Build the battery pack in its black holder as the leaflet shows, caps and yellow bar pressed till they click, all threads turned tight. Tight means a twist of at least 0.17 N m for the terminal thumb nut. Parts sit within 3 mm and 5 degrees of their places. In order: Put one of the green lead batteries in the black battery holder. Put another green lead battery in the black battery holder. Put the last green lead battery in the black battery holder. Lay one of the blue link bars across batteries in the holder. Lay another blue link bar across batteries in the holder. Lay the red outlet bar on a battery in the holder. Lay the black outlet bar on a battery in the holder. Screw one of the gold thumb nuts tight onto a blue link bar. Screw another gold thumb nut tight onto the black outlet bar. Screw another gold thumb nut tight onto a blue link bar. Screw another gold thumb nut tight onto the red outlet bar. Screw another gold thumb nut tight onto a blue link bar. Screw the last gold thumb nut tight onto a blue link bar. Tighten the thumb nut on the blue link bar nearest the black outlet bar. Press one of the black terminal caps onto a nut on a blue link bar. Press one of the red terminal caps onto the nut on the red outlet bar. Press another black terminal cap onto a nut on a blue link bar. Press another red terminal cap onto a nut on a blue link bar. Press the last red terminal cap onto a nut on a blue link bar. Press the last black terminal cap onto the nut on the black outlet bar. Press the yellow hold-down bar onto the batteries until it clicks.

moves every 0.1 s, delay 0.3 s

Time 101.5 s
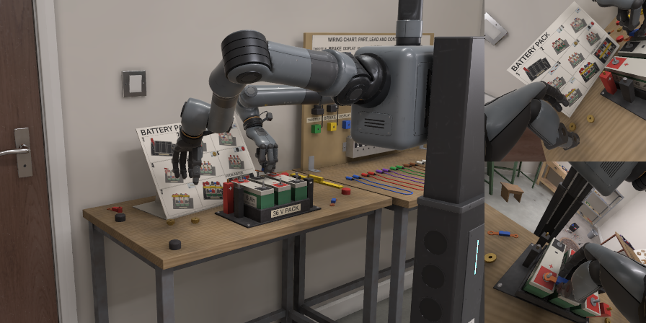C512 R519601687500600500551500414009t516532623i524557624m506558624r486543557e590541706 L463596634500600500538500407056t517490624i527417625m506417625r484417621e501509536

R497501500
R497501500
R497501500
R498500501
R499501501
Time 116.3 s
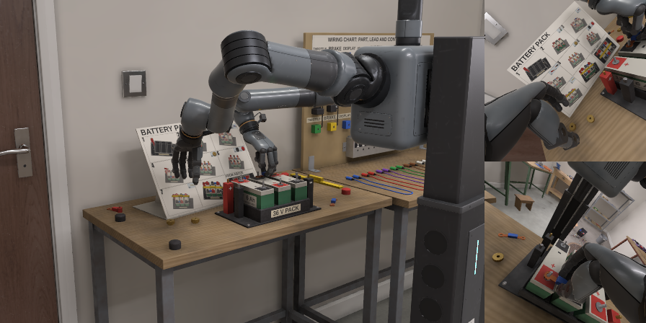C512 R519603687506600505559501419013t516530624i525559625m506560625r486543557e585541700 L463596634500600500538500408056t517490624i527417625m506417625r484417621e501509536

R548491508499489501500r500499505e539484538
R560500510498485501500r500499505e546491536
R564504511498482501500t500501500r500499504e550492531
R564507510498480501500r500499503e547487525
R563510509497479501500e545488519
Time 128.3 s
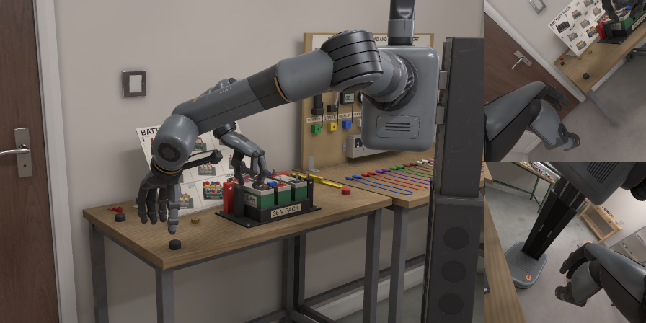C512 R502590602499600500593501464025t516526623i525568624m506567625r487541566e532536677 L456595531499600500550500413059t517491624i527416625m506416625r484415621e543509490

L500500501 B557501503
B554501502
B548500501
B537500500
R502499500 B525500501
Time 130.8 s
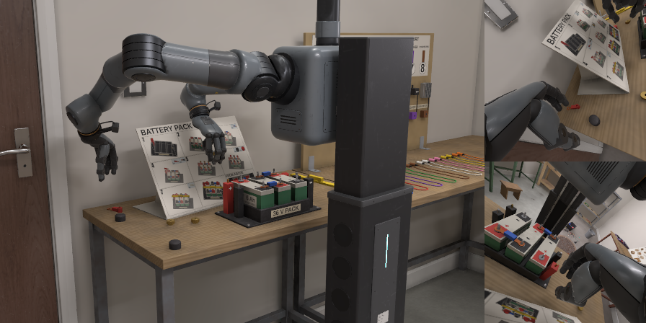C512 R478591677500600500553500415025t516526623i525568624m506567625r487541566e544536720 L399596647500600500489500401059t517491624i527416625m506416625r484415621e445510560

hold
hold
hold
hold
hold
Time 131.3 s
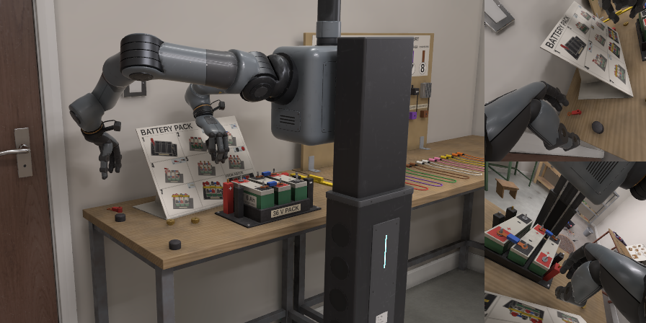C512 R480591678500600500551500414025t516526623i525568624m506567625r487541566e549536720 L400596650500600500487500401059t517491624i527416625m506416625r484415621e443509565

hold
Li500499500m500499500
Lt500504500i501494500m500496500r500505499
Lt500512500i501489501m500490501r502522491
Lt500518498i502483499m500483500r503541469
Lt500517498i502485498m500482500r502537455
Li501490498m500487499r501520458
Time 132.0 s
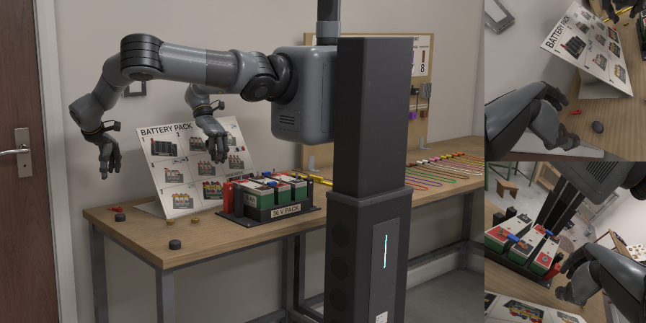C512 R479591678500600500551500414025t516526623i525568624m506567625r487541566e548536720 L400596650500600500487500401061t517492624i527414625m506415625r484416621e443510564

hold
Lr500500491
Lr500500497
hold
hold
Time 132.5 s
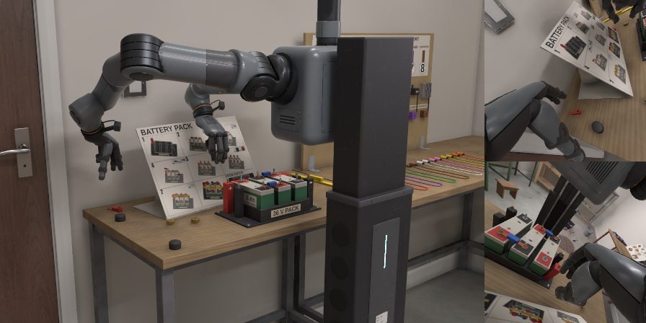C512 R479591678500600500551500414025t516526623i525568624m506567625r487541566e548536720 L400596650500600500487500401096t517512622i529394624m506393625r487460570e443510564

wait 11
R511500507500503500500m500501500 L499509509500505500500t500492502i500502501m500502500
R523500515500506500500 L498519520500511500500t500487502i499508501m500508500
R534501524500510500500 L498528531500518500500t500484501i499512501m500512500
R542502530500513500500e554499528 L497534537500524500500t500488500i499512500m500512500
R548502533499516499500e562498525 L498535535500524500500t500490500i499510500m500512500
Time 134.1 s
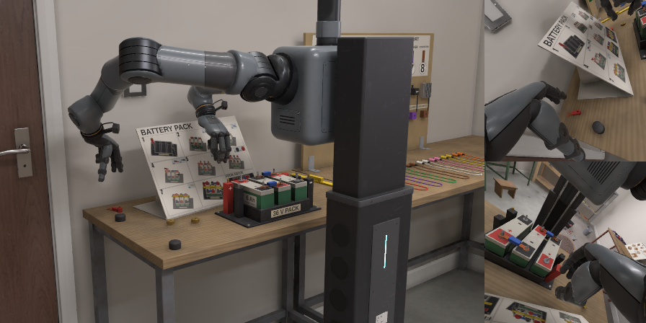C512 R483591680500600500549500413025t516526623i525568624m506568625r487541566e551536722 L399599652500600500481500402096t517509623i529396624m506394625r487460567e442512566

R551501534499519499500e569496520 L498532529500520501500t500489500i499510500m500512500
R553501534500521499500e572493513 L499528519500513501500t500485500i499511500m500512500
R553501533500522499500e572490505 L500522510500507501500t500487500i499510500m500512500
R553501533500523499500e572483498 L500513503t500490500i499511500m500512500
R552501534500523499500 Lt500497500i499511500m500512500
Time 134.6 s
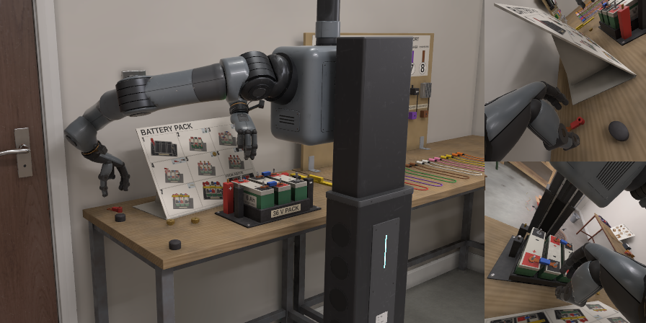C512 R507591697499600500520500402026t516526623i525568624m506568625r487541566e581536735 L398617670501600500445500417058t517488624i527415625m506414625r487460567e435533589

R552500535500523499500 Lt500498500i499506500m500505500
R553501535500524499500 Lt500501500m500501500
R552502534500524500500 Lt500491498i500505499m500504499r500499499
R552501534500523500500 Lt500498500i500502500m500503500r500499500
R552501535500522499500 Lt500494499i500504499m500504499
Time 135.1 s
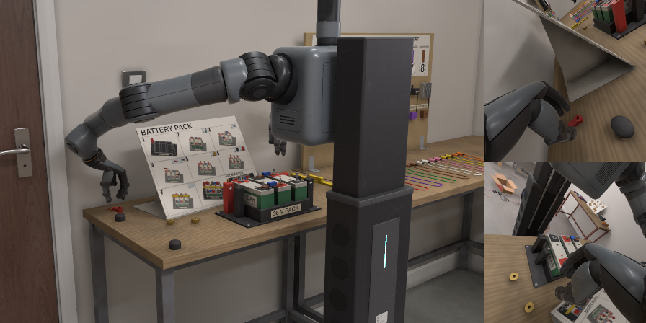C512 R536592716500600500476500403026t516526623i525568624m506568625r487541566e621526732 L398621671500600500442500419032t517478624i526430625m506429625r487460567e436538595

R551501535501521499500 Lt500502500i500499500m500500501
R549501533501519499500 Lm500499500
R547501531500517499500 Lm500499500r500501500
R542503528500514499500
R536504523500511500500
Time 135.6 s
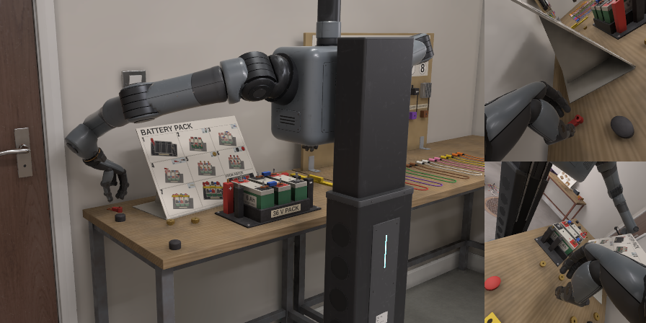C512 R564593735500600500437500422026t516526623i525568624m506568625r487541566e644509716 L398621671500600500442500419024t517473623i525433624m506432625r487459567e436538595

R528505518500508500500
R520507513500505499500
R511505507500503499500
hold
hold
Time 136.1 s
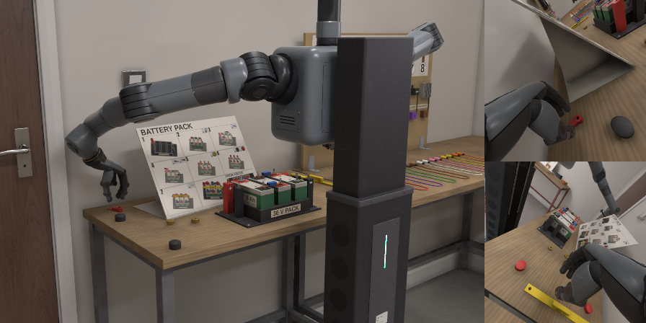C512 R584595748500600500421500438026t516526623i525568624m506568625r487541566e648501709 L398621671500600500442500419027t517475623i525432625m506431624r487460567e436538595

hold
hold
L500506504500499500500
L499513507
L499517505500499500500
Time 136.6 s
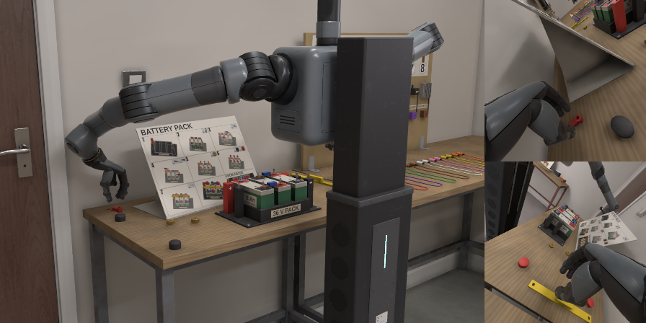C512 R585596749500600500420500440026t516526623i525568624m506568625r487541566e648501709 L398621671500600500442500419027t517475623i525432625m506431624r487460567e436538595

L500518503
L500515501
L500511500
L500506500500500500500
hold
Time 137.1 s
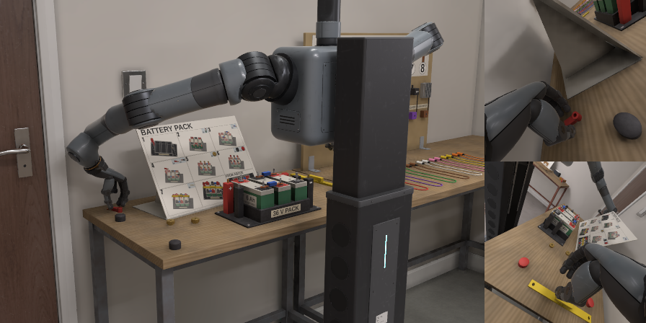C512 R585596749500600500420500440026t516526623i525568624m506568625r487541566e648501709 L397629673500600500443500418027t517475623i525432625m506431624r487460567e437543600

Lt500500501
hold
Lt500498500i500502500m500502500
L500502499t499495500i500505500m500505500
hold
Lt500495500i500505500m500505500
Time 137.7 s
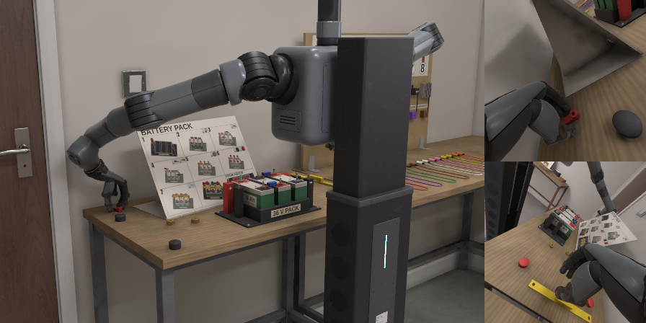C512 R586596749500600500420500440026t516526623i525568624m506568625r487541566e648501709 L397631674500600500443500418027t517475624i525432625m506431624r487460567e437544601

Lt500495500i500505500m500505500
L501502501t500494500i500505500m500505500
Lt500493500i500505500m500505500
Lt500493499i500505500m500505500
Lt500497499i499506500m500505500
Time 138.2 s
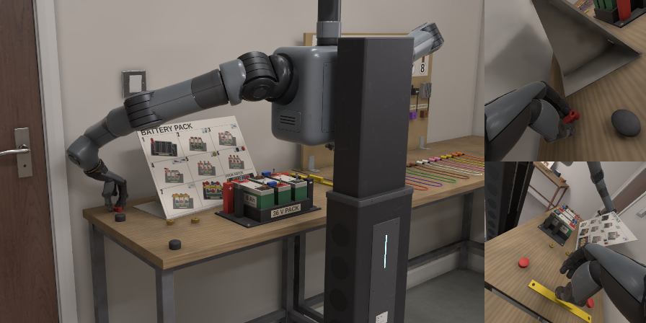C512 R585596749500600500420500440026t516526623i525568624m506568625r487541566e648501709 L397630673500600500443500418016t517472624i525439625m506439625r487460567e437544601

Lt501492498i500503499m500502499
Lt502484495i500505497m500504497r500500498
Lt502476492i499508496m500507496r500500497
L500500500t502476492m500508496r500500497
L502490497500501500500t502478493i499510496r500500497
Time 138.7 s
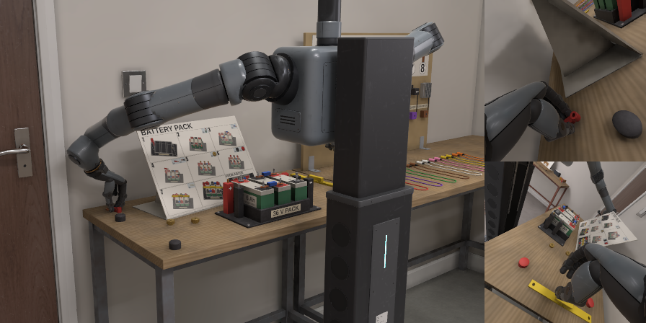C512 R586596749500600500420500440026t516526623i525568624m506568625r487541566e648501709 L397630673500600500443500418011t517470624i524443625m506443625r487460567e437544601

L505480492500503500500t503479493r500500497e495484484
L512475476500509500500r500500497
L520475461500515500500r500500497
L525475453500519500500
L528474451500521499500r500499497
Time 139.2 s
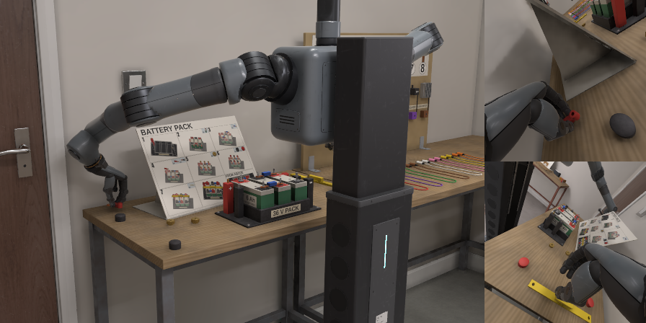C512 R585596749500600500420500440026t516526623i525568624m506568625r487541566e648501709 L399625671500600500440500420009t516467624i524442625m506442625r487460562e436541598

L532474453500523499500e506467465
L538474458500526499500
L546476471499529499500m500509495r500499499
L554478485499531499500
L557482501499531499500
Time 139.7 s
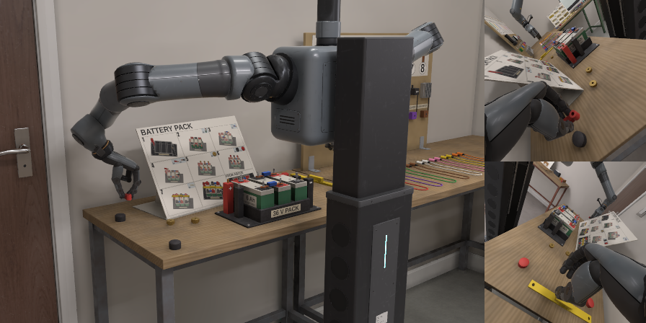C512 R585596749500600500420500440026t516526623i525568624m506568625r487541566e648501709 L415611646499600501414499449008t517467624i524442625m506442624r487459558e438526575

L558485513499531499500m500509496r500499499
L558488521499531500500
L557489524500531500500
L557490526500530499500e489519536
L556491526500530500500
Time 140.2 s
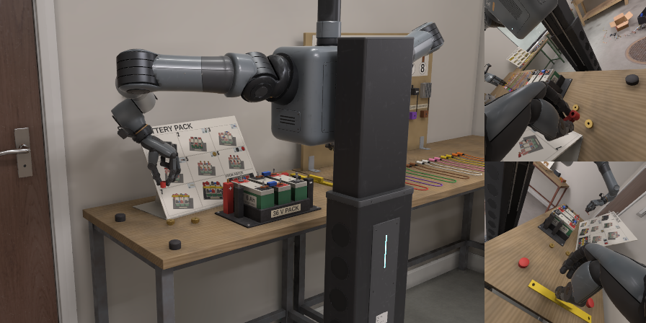C512 R585596749500600500420500440026t516526623i525568624m506568625r487541566e648501709 L445601644500600500400500504008t517467624i524442625m506442624r486458556e439518570

L554492525500529500500
L553494524500528499500
L547497522500524500500
L539501518500520500500
L527505513500514500500
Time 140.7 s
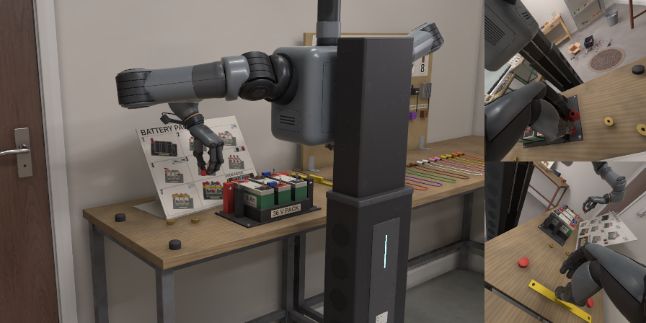C512 R585596749500600500420500440026t516526623i525568624m506568625r487541566e648501709 L476596658500600500419500558009t517467624i524442625m506442624r486457556e435529591

L517509507500509500500
L507506503
L502502500
L500500500
hold
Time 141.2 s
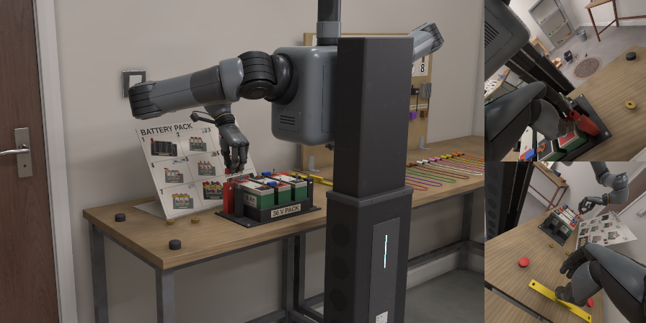C512 R585596749500600500420500440026t516526623i525568624m506568625r487541566e648501709 L492598666500600499439500579009t517467624i524442625m506442624r486457556e437539613

hold
L500501500
L499503500500499500500
L499504500
L500504499
L500505499
L500505500
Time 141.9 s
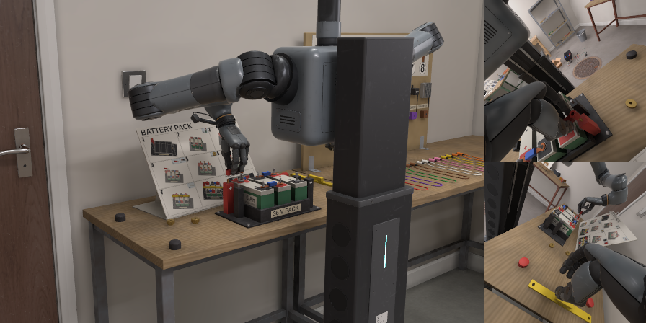C512 R585596749500600500420500440026t516526623i525568624m506568625r487541566e648501709 L492599666500600500438500579009t517467624i524442625m506442624r486457556e438540613

L500505500
L500505500
L500505500
L500505500
L500505500
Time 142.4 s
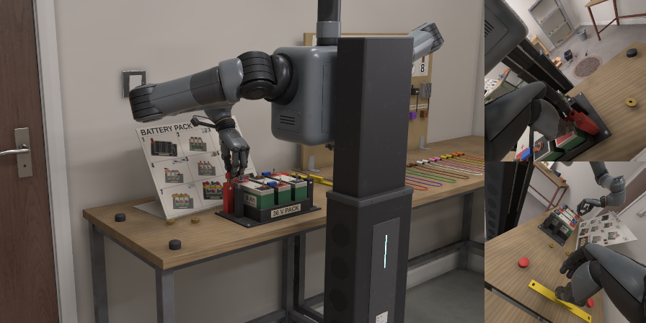C512 R585596749500600500420500440026t516526623i525568624m506568625r487541566e648501709 L492602666500600500438500579009t517467624i524442625m506442624r486457556e438541613

L499505500
L499504500
L500504500
L500503500
L500500500
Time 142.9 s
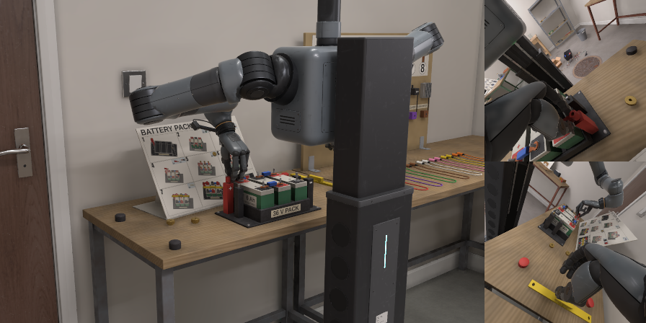C512 R585596749500600500420500440026t516526623i525568624m506568625r487541566e648501709 L492604666500600500438500579009t516467624i524442625m506442624r486457556e438542613

hold
hold
hold
hold
hold
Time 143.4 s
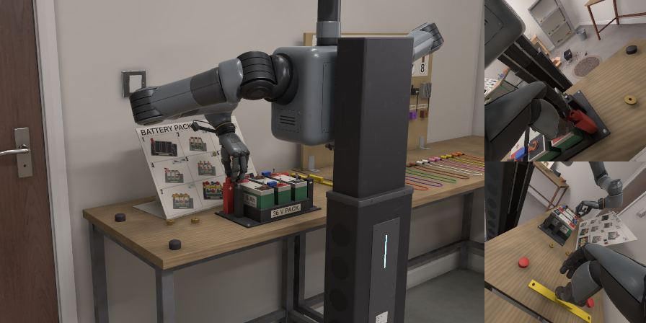C512 R585596749500600500420500440026t516526623i525568624m506568625r487541566e648501709 L492605666500600500438500579008t516467624i524442624m506442624r486457556e438543613

Lt503483495i499509497m500508497
L500501500t501493498i500504499m500503499
L500500500t500501500i500499500m500499500
Lt500501500i500499500
L499499500t500501500i500498500m500498500
L500497500500499500500t500502500i500498500m500498500
L500487500500498500500t500504500i500495500m500495500r500500501
L502476503500496500500t500507500i501492500m500492500r500501505
L510473517500487500500t500504500r500503506
L519477533500477500500r500502507
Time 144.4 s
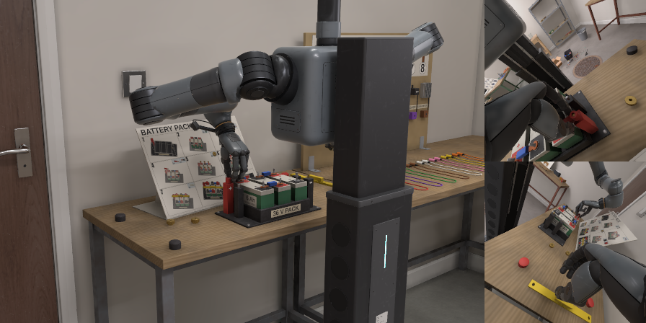C512 R585596749500600500420500440026t516526623i525568624m506568625r487541566e648501709 L492604666500600500437500578015t516470624i525439625m506439625r486457556e438542613

L525487544500471499500r500501505
L527497547500468499500r500500504
L526502545500467500500e508505519
L524504543501466500500
L522505541502466499500
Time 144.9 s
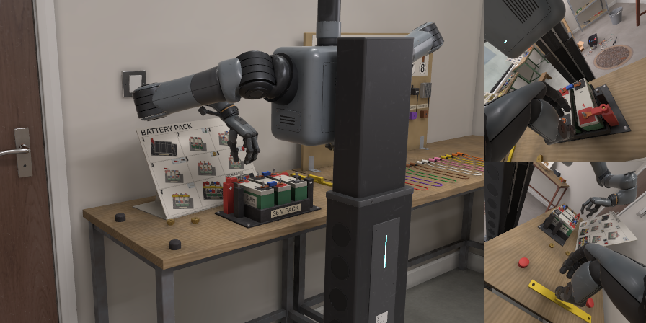C512 R585596749500600500420500440026t516526623i525568624m506568625r487541566e648501709 L500593681500600499413500550027t516475624i525432625m506432625r487460565e439540619

L520505541502466499500
L517505541501466500500
L515505541501466500500
L513504541502466500500
L511504541502466500500
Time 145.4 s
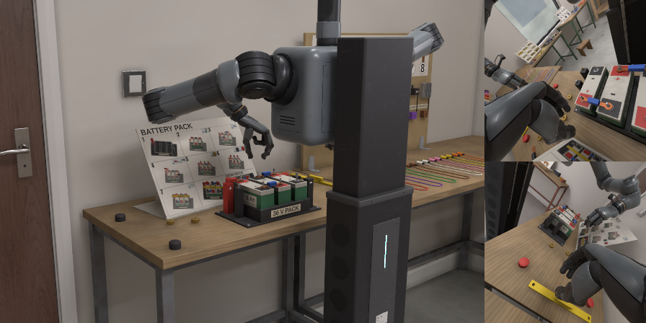C512 R585596749500600500420500440026t516526623i525568624m506568625r487541566e648501709 L512595705500600499401500488027t516475624i525432625m506432625r487460566e444544629

L508504542502466500500
L506505543501465500500
L504505544501466500500
L503505545502466500500
L502507546502466500500
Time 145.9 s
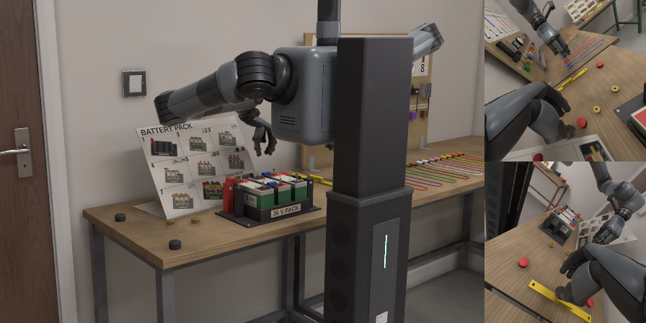C512 R585596749500600500420500440026t516526623i525568624m506568625r487541566e648501709 L518597728500600499428499430027t516475624i525432625m506432625r487460566e451547637

L503511547501466501500
L503518547501466501500
L502526544501468501500
L502533532502473501500e546506519
L501537519502478501500e537503513
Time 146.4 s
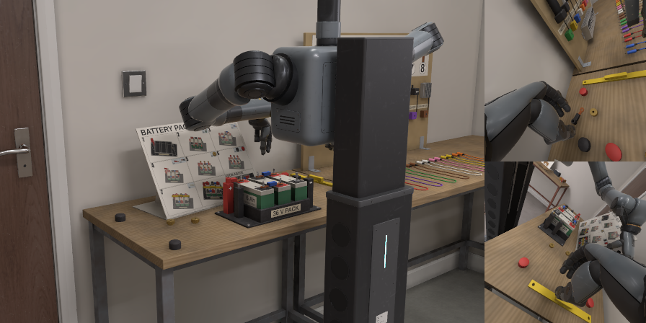C512 R585596749500600500420500440026t516526623i525568624m506568625r487541566e648501709 L519602754501600499484499401027t516475624i525432625m506432625r487460566e467552651

L500533508501485501500e525501508
L499526503501492501500e514499504
L499515500
L499505500501499501500
hold
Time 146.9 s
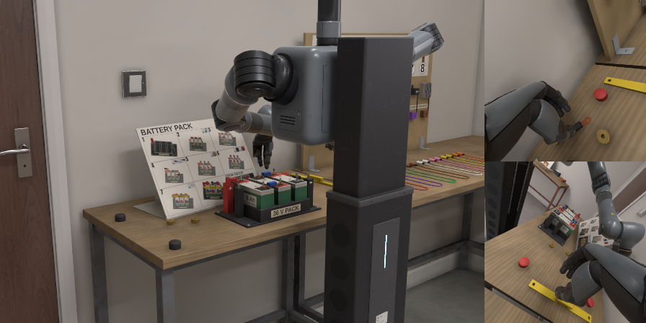C512 R586596749500600500420500440026t516526623i525568624m506568625r487541566e648501709 L520619766501600499525499403027t516475624i525432625m506431625r487460566e489554661

hold
L499507499500501500500e500498501
L498514499e501496502
L499517500500501500500e504497503
L500518500e506498503
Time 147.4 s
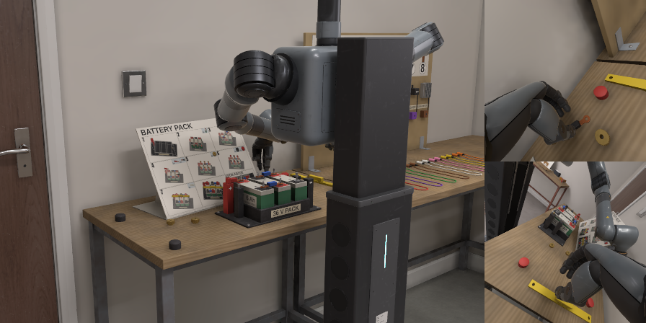C512 R585596749500600500420500440026t516526623i525568624m506568625r487541566e648501709 L520622767500600500527500404027t516475624i525432625m506431625r487460566e491554661

L500515500e507499502
L499510500e506500501
Le503500500
hold
L500501500t501500500
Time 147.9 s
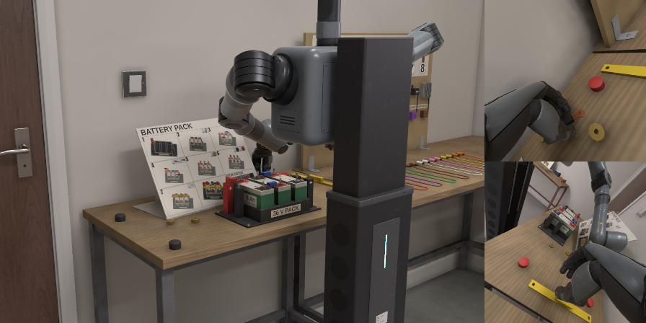C512 R585596749500600500420500440026t516526623i525568624m506568625r487541566e648501709 L519630767500600500525500403027t516475624i525432625m506431625r487460566e493553663

hold
Lt501496500i500503500m500503500
Lt501494500i499506500m500505500
Lt501493500m500505500e499497502
Lt500493500i499506500m500505500
Lt500494500i499506500m500505500
Lt500493499i499506500m500505500
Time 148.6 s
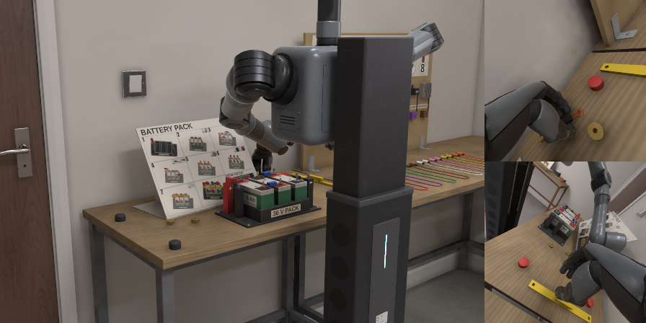C512 R585596749500600500420500440026t516526623i525568624m506568625r487541566e648501709 L519631766500600500525500403021t516472624i525436625m506435625r487460566e494553663

L499501500t500492499i499507500m500505500
Lt501493498i500503499m500502499
Lt502486496i500506497m500505497r500500498
Lt502479493i499509496m500508496r500500497
L500499500t503477492i499511496m500509496
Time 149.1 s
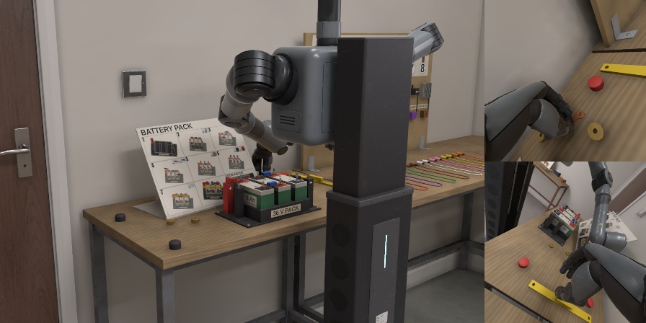C512 R585596749500600500420500440026t516526623i525568624m506568625r487541566e648501709 L519631766500600500525500403010t516468625i524442626m506441625r487460566e494552663

L500488499500501500500i499512496m500509496r500500497e489490502
L502477495500505500500r500500497
L505473481500514500500
L509474466500524500500r500500497
L511477458500530500500
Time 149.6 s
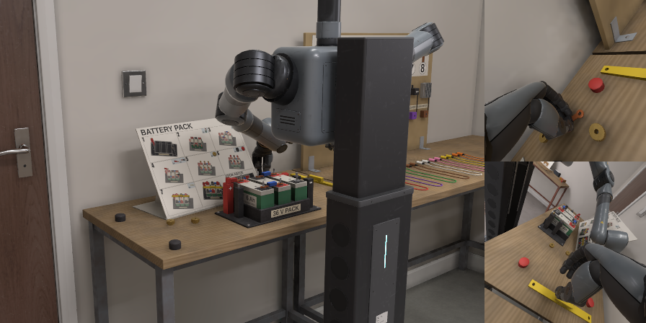C512 R585596749500600500420500440026t516526623i525568624m506568625r487541566e648501709 L520627766500600500524500403009t516466624i525441625m506441625r487460562e492550664

L512482457499533500500
L512485460499534500500r500499498
L512487463499533500500
L512488463499533500500e482464494
L511488464499534500500i499512495r500499499
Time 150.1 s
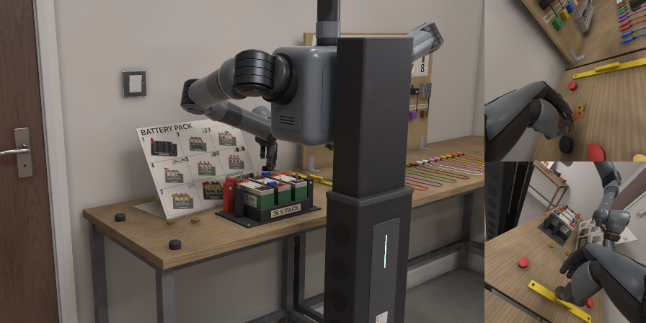C512 R585596749500600500420500440026t516526623i525568624m506568625r487541566e648501709 L525615747499600501474500403009t516466624i525441625m506441625r487460559e467541657

L510488465498534500500
L510489466498533500500
L510488467499533500500
L511487466499534500500
L511487466499534499500
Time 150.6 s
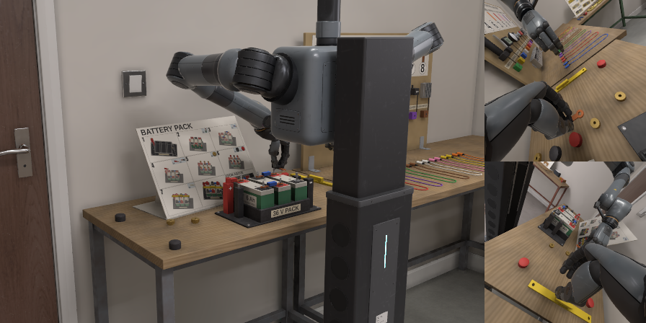C512 R585596749500600500420500440026t516526623i525568624m506568625r487541566e648501709 L531608727499600501422500437009t516466624i525442625m506441625r487458557e459522654

L510488466498534499500
L510488465499534500500
L511487465499534500500
L512487465499534500500e505501505
L513487463499534500500
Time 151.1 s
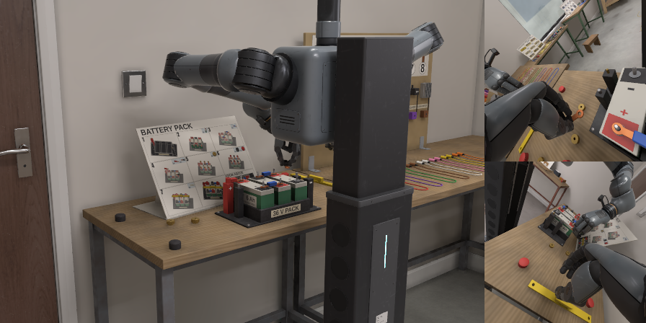C512 R585596749500600500420500440026t516526623i525568624m506568625r487541566e648501709 L537602709500600501400500495009t516466624i525442625m506441625r487458557e456521651

L513486460499534501500
L513488458499533501500
L512492459499529500500e509497508
L511498463499524500500
L508509475499516500500
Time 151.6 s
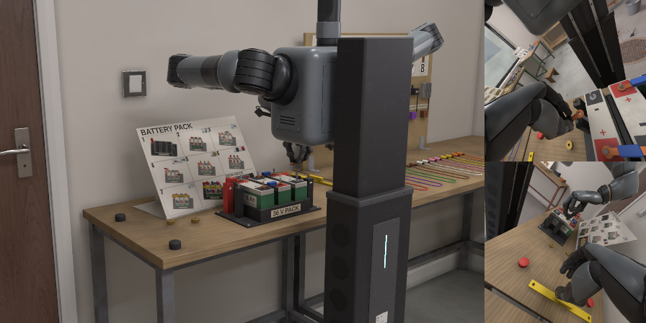C512 R585596749500600500420500440026t516526623i525568624m506568625r487541566e648501709 L543595688500600501417499555009t516466624i525442625m506441625r487458557e458522653

L505516488499509500500
L501512496499504500500
hold
hold
hold
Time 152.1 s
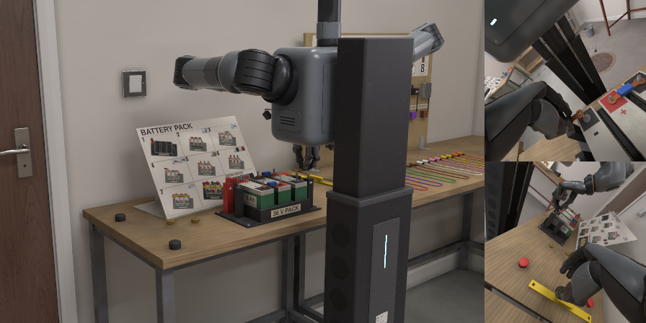C512 R585596749500600500420500440026t516526623i525568624m506568625r487541566e648501709 L548598674500600500439500579009t516466624i525442625m506441625r487458557e462524656

L500500500500499500500
L498502501500496500500
L498503501500496500500
L499504500
L500505499
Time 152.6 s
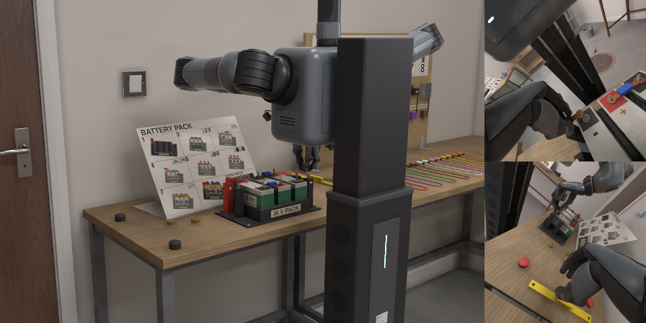C512 R585596749500600500420500440026t516526623i525568624m506568625r487541566e648501709 L548598674500600500438500579009t516466624i525442625m506441625r487458557e462525656

L500505500
L500504500
L500504500
L500505500
L500505500
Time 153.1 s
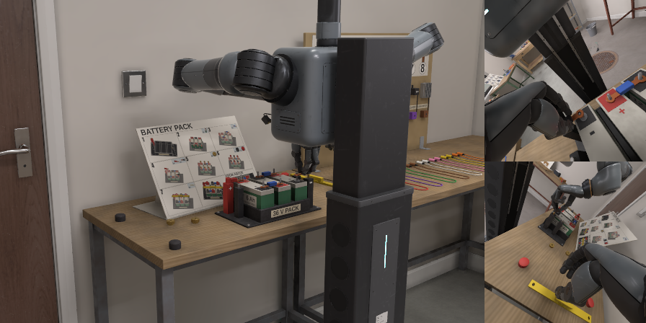C512 R585596749500600500420500440026t516526623i525568624m506568625r487541566e648501709 L547601674500600500436500577009t516466624i525442625m506441625r487458557e461526656

L500505500
L500505500
L500504500501500500500
L500504500
L500503500
